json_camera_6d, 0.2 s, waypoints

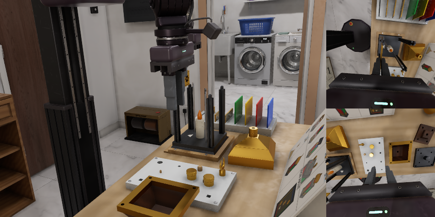R 27 -14 618, 6 95 29, -47 29 -83, 28. L 61 -112 907, 6 95 30, 88 9 -46, 3. Base. Camera 376, -6 -95 -29
{"right": {"position": [0.027, -0.014, 0.618], "rotation": [0.879, 0.085, -0.469, -0.473, 0.287, -0.833], "gripper": 0.028}, "left": {"position": [0.061, -0.112, 0.907], "rotation": [0.469, -0.290, 0.834, 0.881, 0.089, -0.464], "gripper": 0.003}, "base": [0.000, 0.000, 0.000]}

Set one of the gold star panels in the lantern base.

{"right": {"position": [0.027, -0.014, 0.618], "rotation": [0.879, 0.085, -0.470, -0.473, 0.286, -0.833], "gripper": 0.028}, "left": {"position": [0.061, -0.099, 0.911], "rotation": [0.469, -0.289, 0.834, 0.881, 0.088, -0.465], "gripper": 0.000}, "base": [0.000, 0.000, 0.000]}
